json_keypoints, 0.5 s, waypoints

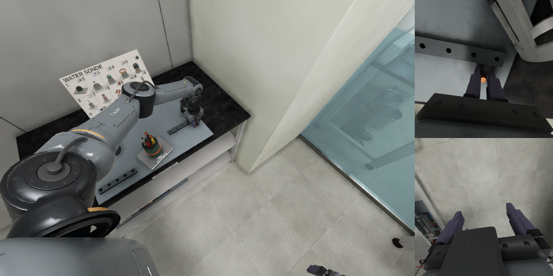R 455 -300 837, 0 0 -100, 0 -100 0, 94. L 478 570 801, 0 0 -100, 100 0 0, 17. Base. Head 55 59. Camera 199 55 1623, 29 42 -86, 82 -58 0
{"right": {"points": [454.6, -300.5, 957.1, 454.6, -243.5, 837.1, 454.6, -357.5, 837.1]}, "left": {"points": [477.8, 570.9, 920.6, 497.0, 570.5, 800.7, 459.7, 570.4, 800.5]}, "base": [0.0, 0.0, 0.000], "head": [0.954, 1.037]}

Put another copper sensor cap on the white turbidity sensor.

{"right": {"points": [454.6, -300.5, 958.1, 454.6, -243.4, 838.1, 454.6, -357.4, 838.0]}, "left": {"points": [477.7, 570.8, 950.6, 488.3, 571.1, 830.6, 468.4, 569.8, 830.6]}, "base": [0.1, 0.0, 0.000]}
